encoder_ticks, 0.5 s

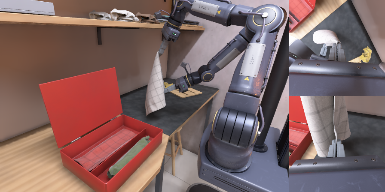R joints 86 -32 113 139 -4 -23 17, 419 -20 166, 80 32 -50, 37 -93 0, 2. L joints 90 -46 91 72 24 82 54, 447 1 376, 41 0 -91, 64 -71 29, 2. Torso joints 441. Base. Camera 56 736 471, 51 -77 -38, -83 -56 2
3028,1682,3333,3634,2001,1790,2237,2,3068,1521,3085,2866,2318,2979,2660,2,441,0,0,2048

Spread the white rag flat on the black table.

3014,1713,3310,3628,1978,1830,2217,4,3062,1526,3091,2873,2307,2975,2628,0,441,0,0,2048
